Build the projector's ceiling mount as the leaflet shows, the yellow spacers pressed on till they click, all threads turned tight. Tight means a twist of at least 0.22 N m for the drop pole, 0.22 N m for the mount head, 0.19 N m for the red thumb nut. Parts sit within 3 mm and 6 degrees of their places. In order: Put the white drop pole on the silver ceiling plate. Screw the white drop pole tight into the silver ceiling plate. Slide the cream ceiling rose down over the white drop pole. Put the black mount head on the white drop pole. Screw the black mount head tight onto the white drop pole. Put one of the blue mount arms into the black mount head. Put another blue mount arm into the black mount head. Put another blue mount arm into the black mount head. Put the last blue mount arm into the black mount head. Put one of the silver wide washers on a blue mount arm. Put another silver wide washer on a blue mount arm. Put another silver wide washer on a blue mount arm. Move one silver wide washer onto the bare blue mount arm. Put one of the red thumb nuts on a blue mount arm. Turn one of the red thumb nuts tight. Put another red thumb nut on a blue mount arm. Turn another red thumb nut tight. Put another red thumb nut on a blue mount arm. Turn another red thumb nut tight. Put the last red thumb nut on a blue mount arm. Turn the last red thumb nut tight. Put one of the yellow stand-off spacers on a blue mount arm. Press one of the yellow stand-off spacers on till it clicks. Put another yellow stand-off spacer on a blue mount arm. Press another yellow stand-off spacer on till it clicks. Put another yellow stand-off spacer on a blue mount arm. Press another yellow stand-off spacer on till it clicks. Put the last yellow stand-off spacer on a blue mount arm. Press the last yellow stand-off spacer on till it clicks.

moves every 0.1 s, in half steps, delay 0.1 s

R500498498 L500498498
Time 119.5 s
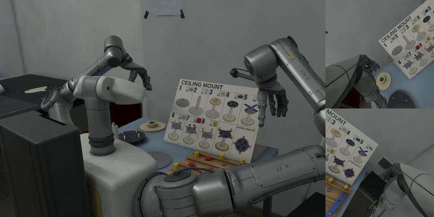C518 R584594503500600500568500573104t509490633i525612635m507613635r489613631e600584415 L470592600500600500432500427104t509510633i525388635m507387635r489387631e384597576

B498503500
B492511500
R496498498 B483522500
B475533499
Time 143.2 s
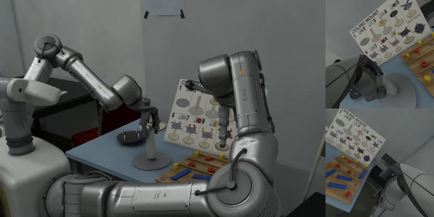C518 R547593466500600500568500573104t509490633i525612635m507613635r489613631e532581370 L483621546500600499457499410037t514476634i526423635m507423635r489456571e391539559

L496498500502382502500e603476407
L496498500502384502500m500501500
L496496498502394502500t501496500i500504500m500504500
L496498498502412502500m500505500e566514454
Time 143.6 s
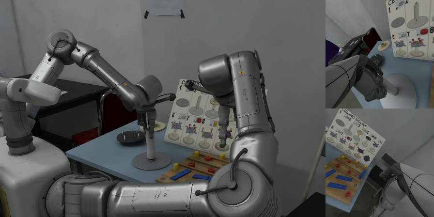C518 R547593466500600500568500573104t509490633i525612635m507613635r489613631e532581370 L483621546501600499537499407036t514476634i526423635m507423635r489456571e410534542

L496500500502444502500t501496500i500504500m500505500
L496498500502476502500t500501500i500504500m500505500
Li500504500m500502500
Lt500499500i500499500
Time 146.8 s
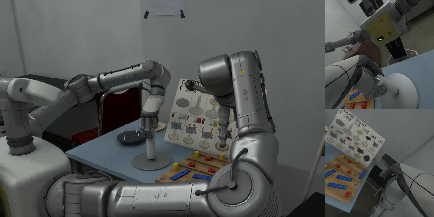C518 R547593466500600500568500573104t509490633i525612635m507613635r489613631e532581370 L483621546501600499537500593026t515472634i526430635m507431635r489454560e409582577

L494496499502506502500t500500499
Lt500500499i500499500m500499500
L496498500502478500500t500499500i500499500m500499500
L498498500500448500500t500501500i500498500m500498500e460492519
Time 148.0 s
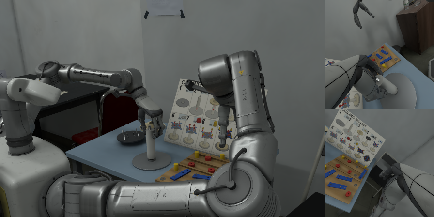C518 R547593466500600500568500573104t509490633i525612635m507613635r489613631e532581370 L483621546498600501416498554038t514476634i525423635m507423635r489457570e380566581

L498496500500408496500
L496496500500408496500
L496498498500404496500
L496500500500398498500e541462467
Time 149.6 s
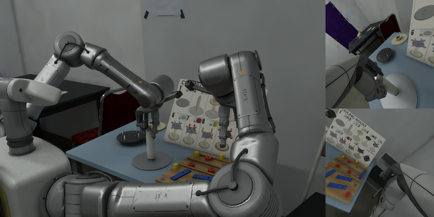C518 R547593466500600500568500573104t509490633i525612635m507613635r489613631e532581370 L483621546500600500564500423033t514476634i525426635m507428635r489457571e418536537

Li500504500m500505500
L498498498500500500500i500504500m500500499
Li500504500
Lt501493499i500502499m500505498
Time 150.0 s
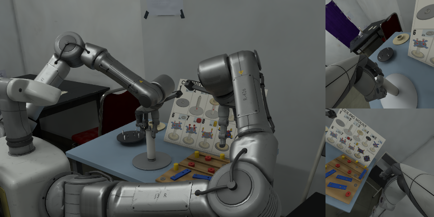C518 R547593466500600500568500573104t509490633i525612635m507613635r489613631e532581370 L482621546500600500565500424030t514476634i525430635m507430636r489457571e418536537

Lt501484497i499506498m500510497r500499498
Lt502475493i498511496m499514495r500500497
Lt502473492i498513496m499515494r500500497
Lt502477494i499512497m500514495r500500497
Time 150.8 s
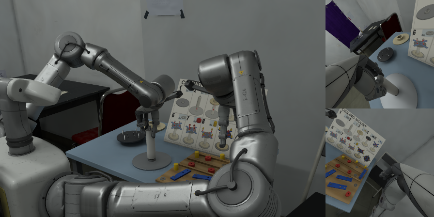C518 R547593466500600500568500573104t509490633i525612635m507613635r489613631e532581370 L482621546500600500565500424026t515473634i526430635m507431636r489456565e418536536

L498502502500548500500t502473491r500499497
L498502502500578498500t502473492
L498502502500600498500t502473492r500499498e434490548
L498504502498612500500t502473492r500498499
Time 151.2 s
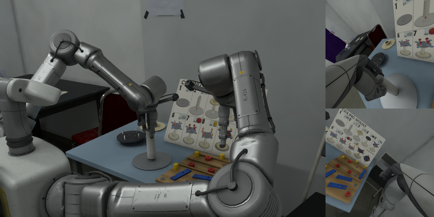C518 R547593466500600500568500573104t509490633i525612635m507613635r489613631e532581370 L483621546500600500530500405026t515473634i526431635m506432635r489455561e413534540

L498504500498616500500t502473491e413512575
L498504500498618500500t502473491m500515493
L498502500500618498500t502473491e404540586
L498504498498616498500t502473491
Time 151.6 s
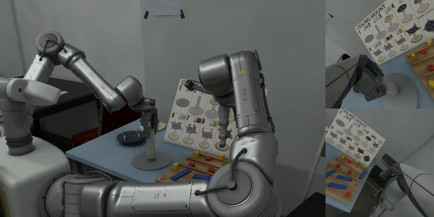C518 R547593466500600500568500573104t509490633i525612635m507613635r489613631e532581370 L483621546499600500451500413026t515473634i526431635m507432635r489453560e396536554

L496504498498618500500t502472491e413554571
L496502498498612500500t501473492
L496502498498604498500t501473492
L496502500498596498500t501473492
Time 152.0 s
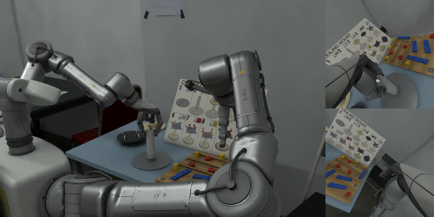C518 R547593466500600500568500573104t509490633i525612635m507613635r489613631e532581370 L483621546499600501403499475026t515473634i526431635m507432635r489453560e379545568

L496502500498592500500t501473491e493554539
L498504500498590500500t501473492e509594557
L496504500498594500500t501473491e528626565
L494502499498606500500t501473491
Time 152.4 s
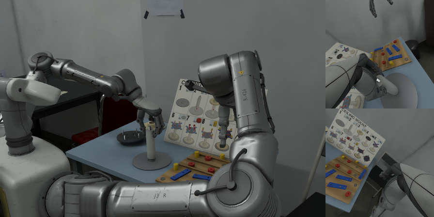C518 R547593466500600500568500573104t509490633i525612635m507613635r489613631e532581370 L483621546500600501408500540026t515473634i526431635m507432635r489453560e376557576

L496502500498614502500t501473491
L496502500498616502500t501474492
L494502499500616502500t501474492e609558490
L494502499500618502500t501473492
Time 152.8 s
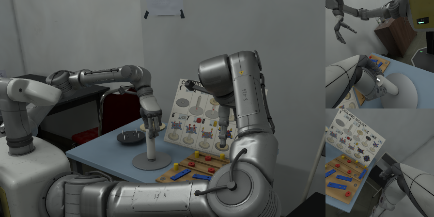C518 R547593466500600500568500573104t509490633i525612635m507613635r489613631e532581370 L483621546501600500465500594026t515473634i526430635m507431635r489453560e389577583

L494502499500608502500t501474492m499516493e610522463
L496502502500594502500t501473491e590506460
L496502502502564502500t500486497i499507498m500508497
L496500502504530502500t500500501i500501500m501500500
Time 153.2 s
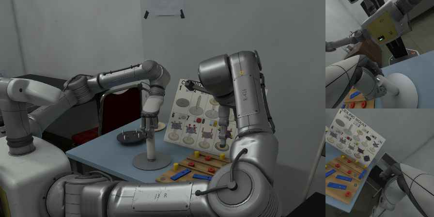C518 R547593466500600500568500573104t509490633i525612635m507613635r489613631e532581370 L483621546501600499535501594026t515473634i526430635m506432635r489453560e409582577

L496498502504508502500t500501500i500499500m500499500
L496496502
L498498502500484502500t500500499i500499499m500500499
L498500502500456500500t500501500i500499500m500500499e469492515
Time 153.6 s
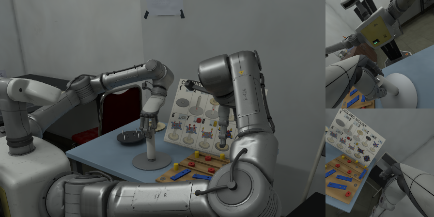C518 R547593466500600500568500573104t509490633i525612635m507613635r489613631e532581370 L483621546500600500541500591030t514475634i526429635m506429636r489453560e412582575

L496500502500424500500t499504500i500495500m500495500
L496498502500400500500t500503500i500494500m500492500r500502505e411478532
L498498502500388500500t500501500r500503507
L498496502500384498500t500498500i500499500m500498500r500503507e394454517
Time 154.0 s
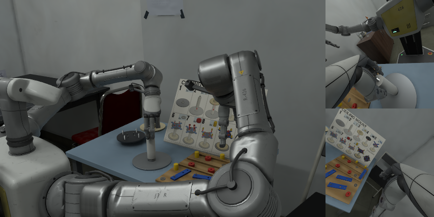C518 R547593466500600500568500573104t509490633i525612635m507613635r489613631e532581370 L483622546499600501486499599039t514478634i526423635m507423635r489455564e401579580

L498496500500384498500r500501505
L496498500500386498500r500500504e413426488
L496498500500390496500
L496498500500398496500e454406458
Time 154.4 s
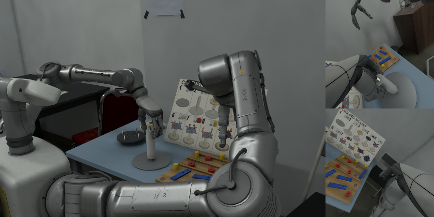C518 R547593466500600500568500573104t509490633i525612635m507613635r489613631e532581370 L483622546498600501418498557037t514476634i526423635m507422635r489457571e381567581

L496498498498406496500
L496496498500408496500
L496498500500408498500e515454469
L496498500500404498500
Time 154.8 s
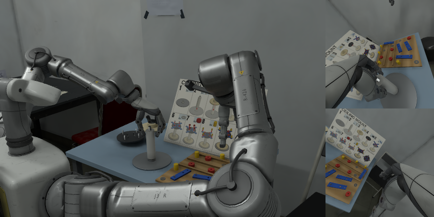C518 R547593466500600500568500573104t509490633i525612635m507613635r489613631e532581370 L483621546499600500400499493037t514476634i526423635m507422635r489456571e375551573

L498498500502394498500
L498498498502386498500e579454443
L498498498502382500500
L498496500504384500500e602454417
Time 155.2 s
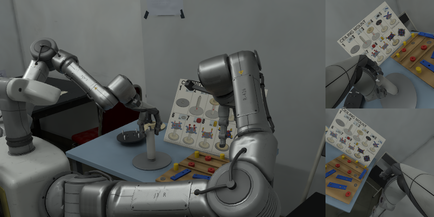C518 R547593466500600500568500573104t509490633i525612635m507613635r489613631e532581370 L483622546500600499432499426037t514476634i526423635m507422635r489456571e385543565

L498496500504382502500
L496498500502384502500e602472409
L496498500502384502500e596482410
L496496500504390502500t500498500i500502500m500503500
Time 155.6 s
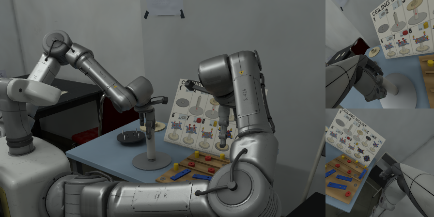C518 R547593466500600500568500573104t509490633i525612635m507613635r489613631e532581370 L483622547500600499508498400037t514476634i526423635m507422635r489456571e404535548

L496496498502404502500t500501500i500504500m500505500
L496498498502432500500t500501500i500504500m500505500
L496498500502466500500t500501500i500504500m500505500
Li500504500m500505500
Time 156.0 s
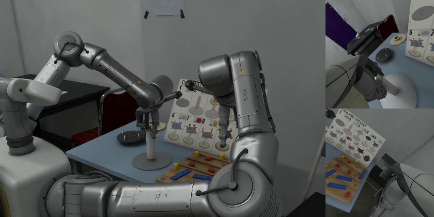C518 R547593466500600500568500573104t509490633i525612635m507613635r489613631e532581370 L483622546501600500563499423033t514477634i526428635m507428635r489456571e418536537

Li500504500m500505500
Li500504500m500501500
Lt500496500i499501500m500502499
Lt501485497i499505498m500507497r500500498
Lt502475494i498511497m500512495r500500497
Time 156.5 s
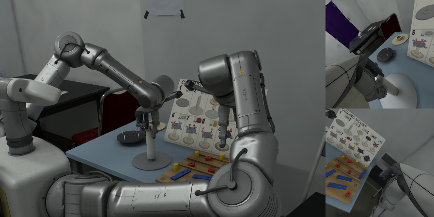C518 R547593466500600500568500573104t509490633i525612635m507613635r489613631e532581370 L483621546500600500564500423029t514476634i526430635m507430636r489456571e418536537

Lt502472492i498513496m499514494r500500497
Lt502474492i498513496m499514494r500500497
Lt502472491i498515495m499516493r500500497
Lt502473491r500500497
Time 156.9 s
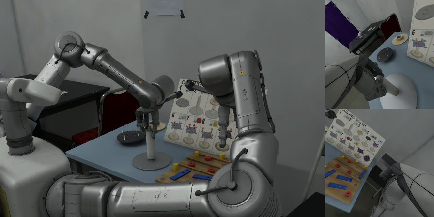C518 R547593466500600500568500573104t509490633i525612635m507613635r489613631e532581370 L483621546500600500563500423026t515473634i526431635m506431635r489456567e418536537

Lt502473491r500499497
Lt502473491m500515494r500499497
L498500500500512500500t502472491r500499497
L498502500500540500500t502472492
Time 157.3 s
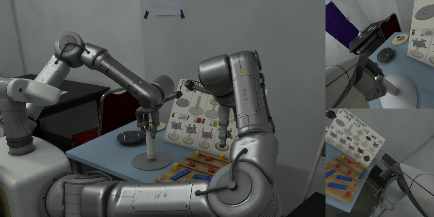C518 R547593466500600500568500573104t509490633i525612635m507613635r489613631e532581370 L483621546500600500563500422026t515473634i526431635m507432635r489455563e418536537

L498502502500572500500t502473491r500499498e462490527
L500502502498596500500t502473491
L500502500498612500500t502472491r500498499
L500502500500616498500t502472492e413510573
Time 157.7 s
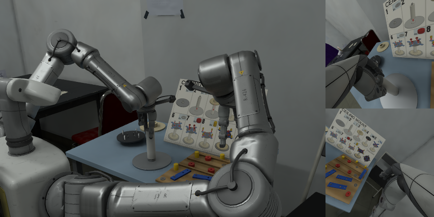C518 R547593466500600500568500573104t509490633i525612635m507613635r489613631e532581370 L483622546499600500514500401026t515473634i526432635m507432635r489454561e410534542

L498502500500616498500t502472492
L498502498498616500500t502472491e406538584
L498502498498618500500t502472491
L498502498498618498500t502472491e413552573
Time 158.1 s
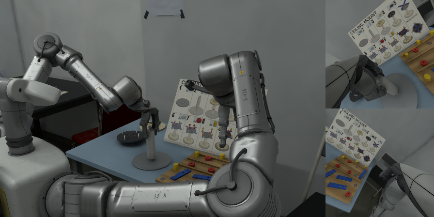C518 R547593466500600500568500573104t509490633i525612635m507613635r489613631e532581370 L483622546499600500437500423026t515473634i526432635m507432635r489453560e392538558

L496502498498612498500t502472491
L496502498498604498500t502472491
L496502498498596500500t502473491
L496502498498592500500t502472491e489548533
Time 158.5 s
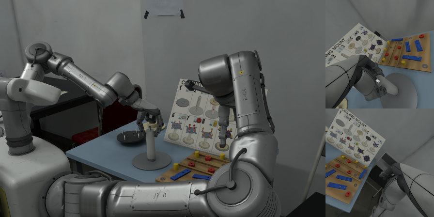C518 R547593466500600500568500573104t509490633i525612635m507613635r489613631e532581370 L483622546499600501400499498025t515473634i526432635m507432635r489453560e376548571

L498502498498588500500t502472491e505584553
L496502498498590500500t502472492e522620566
L496502500498600500500t502472491
L496502500498610502500t502472491
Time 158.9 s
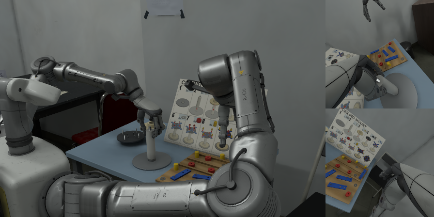C518 R547593466500600500568500573104t509490633i525612635m507613635r489613631e532581370 L483622546500600501414499552025t515473634i526432635m507432635r489453560e377561579

L496502498498616502500t502472491
L496502500498618502500t501472491
L494502499498616502500t502472491e612552480
L494502499500612502500t501472491e609528465
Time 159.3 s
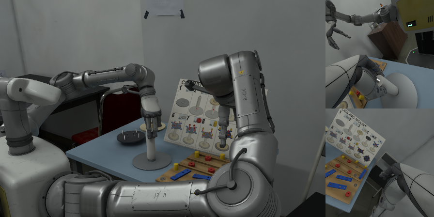C518 R547593466500600500568500573104t509490633i525612635m507613635r489613631e532581370 L483622546501600500479500598025t515473634i526432635m507432635r489453560e393579583

L496502500500598502500t501472491e596510460
L496502500502574502500t501482495i498509497m499510496
L496500500502540502500t500496499i499502499m500502499
L496498502t500501500i500499500m500499500
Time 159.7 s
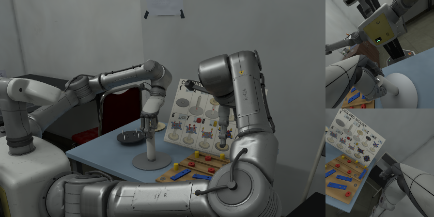C518 R547593466500600500568500573104t509490633i525612635m507613635r489613631e532581370 L483622545501600500540500592026t515474634i526432635m506432635r489453560e410582576

L496496502
L498496500502492502500
L498498500500466500500t500501500i500499500m500499500e477490510
L498500500500434500500t500503500i500497500m500497500
